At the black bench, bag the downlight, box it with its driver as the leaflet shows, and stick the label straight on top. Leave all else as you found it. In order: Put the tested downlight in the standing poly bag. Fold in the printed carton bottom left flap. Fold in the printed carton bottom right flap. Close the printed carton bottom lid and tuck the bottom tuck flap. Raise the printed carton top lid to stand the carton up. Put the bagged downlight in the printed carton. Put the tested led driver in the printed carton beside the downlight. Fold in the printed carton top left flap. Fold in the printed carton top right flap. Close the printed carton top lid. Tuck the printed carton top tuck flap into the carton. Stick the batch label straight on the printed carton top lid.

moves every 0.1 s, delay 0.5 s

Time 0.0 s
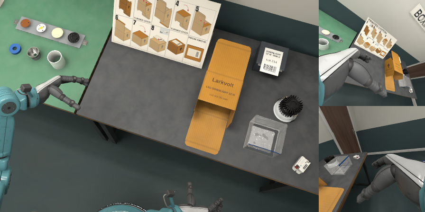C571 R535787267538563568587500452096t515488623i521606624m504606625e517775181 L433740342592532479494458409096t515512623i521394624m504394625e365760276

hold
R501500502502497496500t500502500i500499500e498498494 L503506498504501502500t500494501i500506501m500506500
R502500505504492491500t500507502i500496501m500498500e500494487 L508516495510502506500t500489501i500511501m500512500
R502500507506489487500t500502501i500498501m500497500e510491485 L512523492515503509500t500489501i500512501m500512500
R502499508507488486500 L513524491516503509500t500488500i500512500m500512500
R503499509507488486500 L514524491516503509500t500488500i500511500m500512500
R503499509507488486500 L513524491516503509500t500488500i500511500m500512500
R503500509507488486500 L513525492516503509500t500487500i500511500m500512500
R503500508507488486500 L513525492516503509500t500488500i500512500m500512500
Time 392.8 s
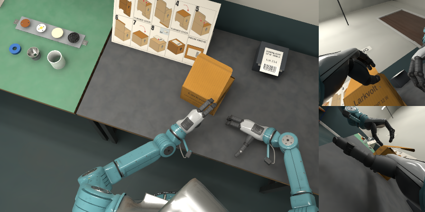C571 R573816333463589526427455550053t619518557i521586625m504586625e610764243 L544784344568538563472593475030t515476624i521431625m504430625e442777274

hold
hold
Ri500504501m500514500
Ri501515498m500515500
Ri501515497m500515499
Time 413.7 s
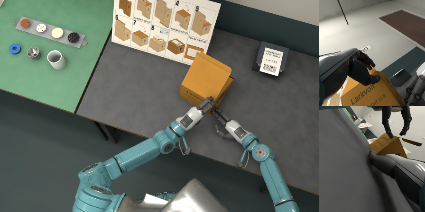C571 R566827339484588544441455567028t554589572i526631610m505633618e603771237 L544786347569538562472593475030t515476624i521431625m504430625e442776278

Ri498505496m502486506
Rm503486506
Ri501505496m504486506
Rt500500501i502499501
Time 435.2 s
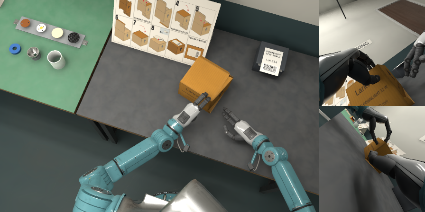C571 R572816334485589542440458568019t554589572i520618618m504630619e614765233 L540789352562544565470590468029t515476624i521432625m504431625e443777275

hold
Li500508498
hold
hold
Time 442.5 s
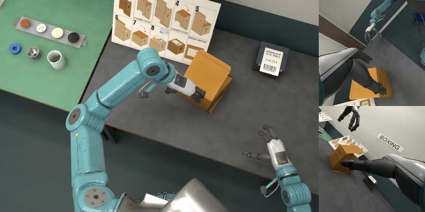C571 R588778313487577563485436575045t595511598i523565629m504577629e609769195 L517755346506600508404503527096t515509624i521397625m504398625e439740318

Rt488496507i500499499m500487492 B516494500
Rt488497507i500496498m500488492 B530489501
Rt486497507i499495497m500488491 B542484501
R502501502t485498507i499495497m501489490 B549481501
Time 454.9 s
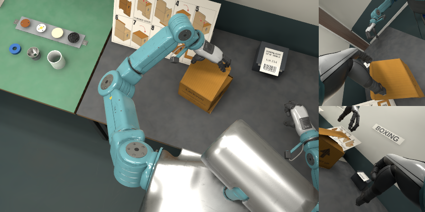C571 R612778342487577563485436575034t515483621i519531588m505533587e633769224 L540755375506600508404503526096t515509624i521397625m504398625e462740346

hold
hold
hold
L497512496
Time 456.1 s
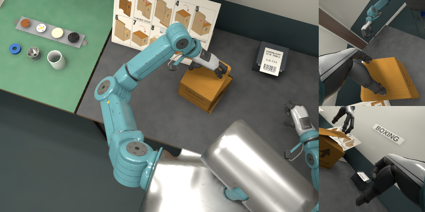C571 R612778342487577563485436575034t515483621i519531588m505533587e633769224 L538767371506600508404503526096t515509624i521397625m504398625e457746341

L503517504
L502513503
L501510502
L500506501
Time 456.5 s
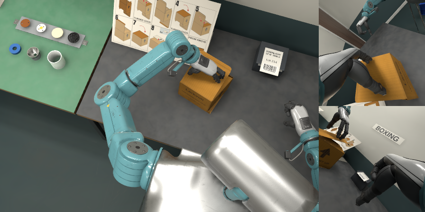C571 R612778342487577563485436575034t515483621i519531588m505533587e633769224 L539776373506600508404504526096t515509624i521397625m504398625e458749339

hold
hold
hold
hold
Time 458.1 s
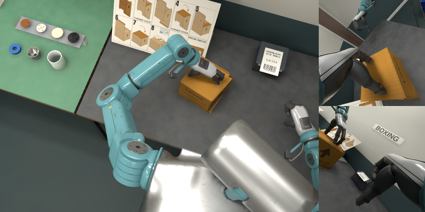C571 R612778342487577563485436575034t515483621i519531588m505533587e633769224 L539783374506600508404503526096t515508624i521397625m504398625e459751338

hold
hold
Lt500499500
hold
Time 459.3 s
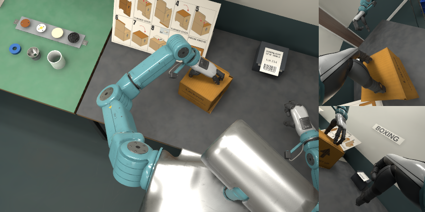C571 R612778342487577563485436575034t515483621i519531588m505533587e633769224 L539783374505600508404503526092t516505624i521397625m504398625e459751338

hold
Lt499499500
hold
hold
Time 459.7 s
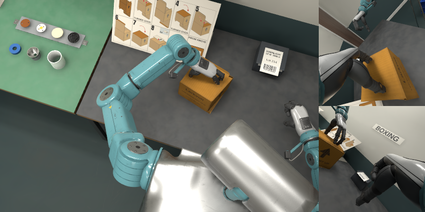C571 R612778342487577563485436575034t515483621i519531588m505533587e633769224 L539783374505600508404503526092t516505624i521397625m504398625e459751338

hold
hold
Lt500499500
hold
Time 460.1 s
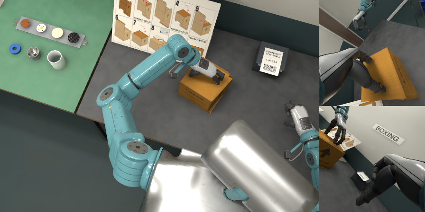C571 R612778342487577563485436575034t515483621i519531588m505533587e633769224 L539783374505600508404503526092t516505624i521397625m504398625e459751338

hold
hold
hold
hold
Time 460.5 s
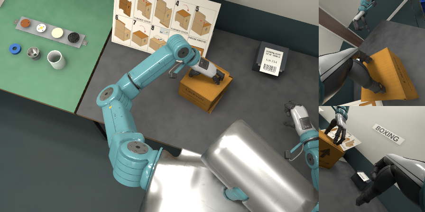C571 R612778342487577563485436575034t515483621i519531588m505533587e633769224 L539783374505600508404503526092t515505624i521397625m504398625e459751338

hold
hold
hold
hold
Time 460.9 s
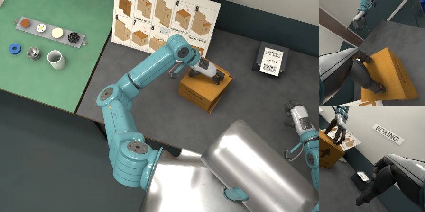C571 R612778342487577563485436575034t515483621i519531588m505533587e633769224 L539783374505600508404503526092t515505624i521397625m504398625e459751338

hold
hold
hold
hold
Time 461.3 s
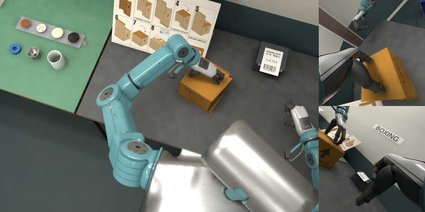C571 R612778342487577563485436575034t515483621i519531588m505533587e633769224 L539783374505600508404503526092t515505624i521397625m504398625e459751338

hold
hold
hold
hold
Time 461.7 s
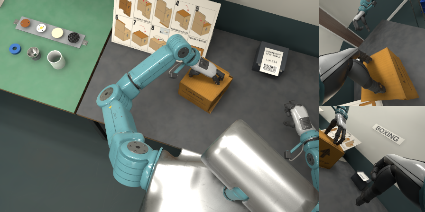C571 R612778342487577563485436575034t515483621i519531588m505533587e633769224 L539783374505600508404503526092t515505624i521397625m504398625e459751338

hold
Lt501499500
hold
hold
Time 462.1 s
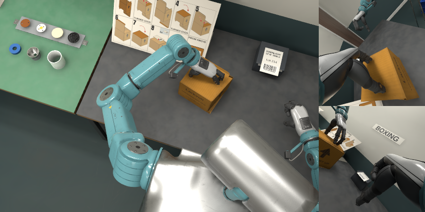C571 R612778342487577563485436575034t515483621i519531588m505533587e633769224 L539783374505600508404503526092t515505624i521397625m504398625e459751338

hold
hold
L501503501496500503500
L501505501493500505500
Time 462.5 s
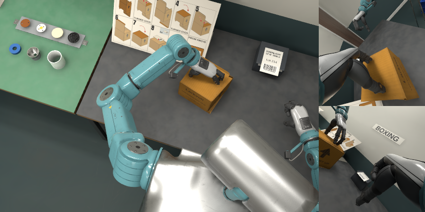C571 R612778342487577563485436575034t515483621i519531588m505533587e633769224 L539783374505600508404503526092t516505624i521397625m504398625e459751338

L501504501494500504500
L500504500t500500501
Lt499503501
Lt499504500
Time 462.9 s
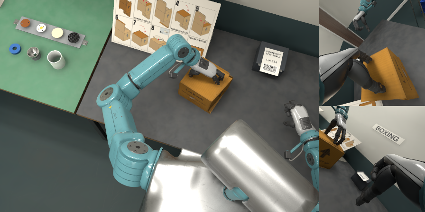C571 R612778342487576563485436575034t515483621i519531588m505533587e633769224 L539783374504600506404502526092t516504624i521397625m504398625e460751339

Lt499504499
Lt500504499m500499501
hold
hold
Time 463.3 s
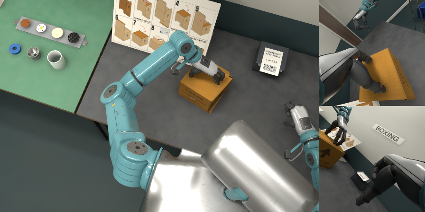C571 R612778342487576563485436575034t515483621i519531588m505533587e633769224 L540783374502600501404501526092t516505625i521397625m504398625e462750340

hold
Lt500499500
hold
hold
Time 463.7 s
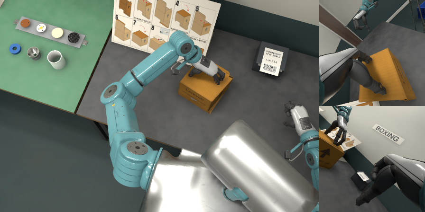C571 R612778342487576563485436575034t515483621i519531588m505533587e633769224 L540783374502600501404501526096t515509624i521397625m504398625e462750340

Lm500498500
hold
hold
hold
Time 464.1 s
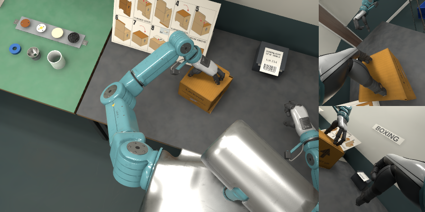C571 R612778342487576563485436575034t515483621i519531588m505533587e633769224 L540783374502600501404502526096t515509624i521397625m504398625e462750340

hold
Lt500499501
hold
Lm501499501
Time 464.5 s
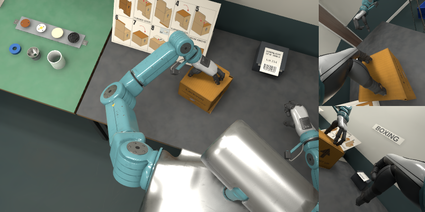C571 R612778342487577563485436575034t515483621i519531588m505533587e633769224 L540783374502600501404502526096t515509624i521397625m504398625e462750340

Lt500499500
hold
hold
hold
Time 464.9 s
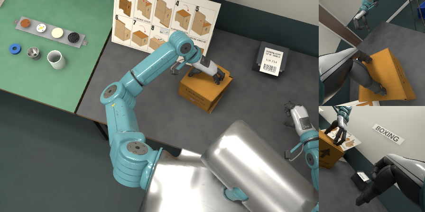C571 R612778342487576563485436575034t515483621i519531588m505533587e633769224 L540783374502600501404502526096t515509624i521397625m504398625e462750340

hold
Lt500500499m500498500
hold
Lt500501500
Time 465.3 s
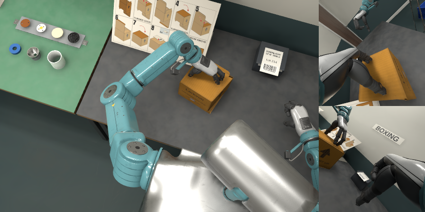C571 R612778342487577563485436575034t515483621i519531588m505533587e633769224 L540783374502600501403502526096t515508624i521397625m505398626e462750340

Lt500501501
Lt500500501m499499500
hold
hold
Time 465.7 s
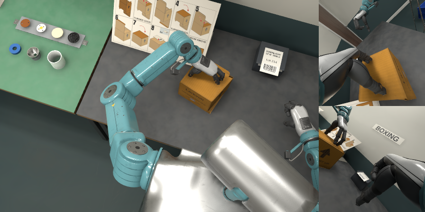C571 R612778342487576563485436575034t515483621i519531588m505533587e633769224 L540783374502600501403502526095t515508623i521397625m505398625e462750340

Lm500499501
hold
hold
hold
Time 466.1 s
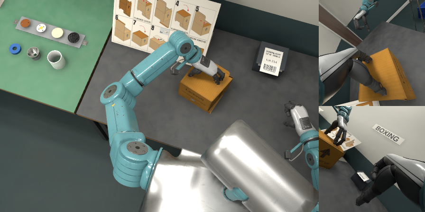C571 R612778342487576563485436575034t515483621i519531588m505533587e633769224 L540783374502600501403502526096t515509624i521397625m504397625e462750340

hold
hold
hold
hold
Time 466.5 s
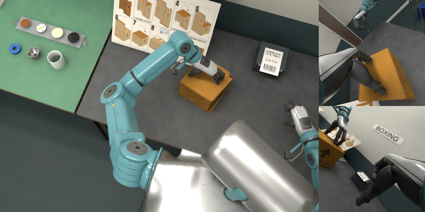C571 R612778342487576563485436575034t515483621i519531588m505533587e633769224 L540783374502600501404502526096t515509624i521397625m504398626e462750340

Lm500499500
hold
hold
hold
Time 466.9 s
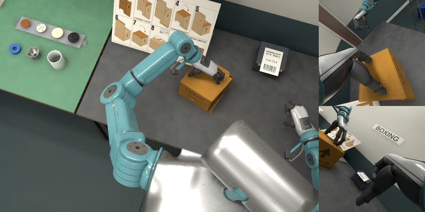C571 R612778342487576563485436575034t515483621i519531588m505533587e633769224 L540783374502600501404502526096t515509624i521397625m504398626e462750340

Lt500499500
hold
hold
hold
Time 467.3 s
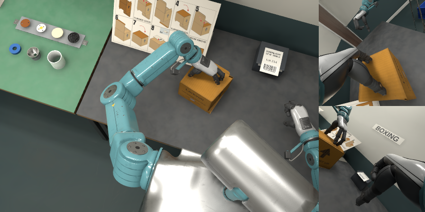C571 R612778342487576563485436575034t515483621i519531588m505533587e633769224 L540783374502600501404502526096t515509624i521397625m504397625e462750340

hold
hold
hold
hold
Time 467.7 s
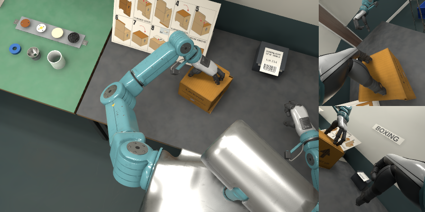C571 R612778342487576563485436575034t515483621i519531588m505533587e633769224 L540783374502600501404502526096t515508624i521397625m504397625e462750340

hold
hold
hold
Lt501499499
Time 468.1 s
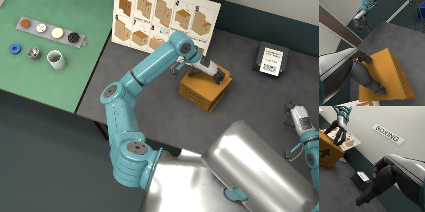C571 R612778342487576563485436575034t515483621i519531588m505533587e633769224 L540783374502600501404502526096t515508624i521397625m504397625e462750340

Lt501498499
Lt501497500
Lt500499501
L503504500500496501500t499502501
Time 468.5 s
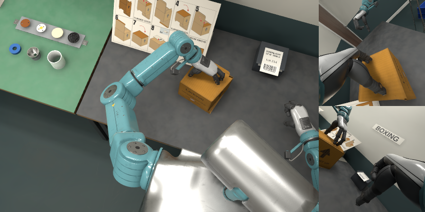C571 R612778342487576563485436575034t515483621i519531588m505533587e633769224 L540783374502600501404502526096t515508624i521397625m504397625e462750340

L507503500500490501500
L509503500500486502500m499499500
L510503500500484502500
L510503500500484501500m498499500
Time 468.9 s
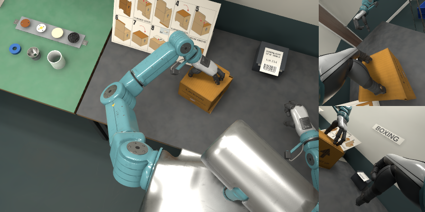C571 R612778342487576563485436575034t515483621i519531588m505533587e633769224 L540783374502600501404502526094t516506624i521397625m504397625e462750340

L510503500500485501500
L510503500500485501500
L511503499500484501500
L511503499500484501500
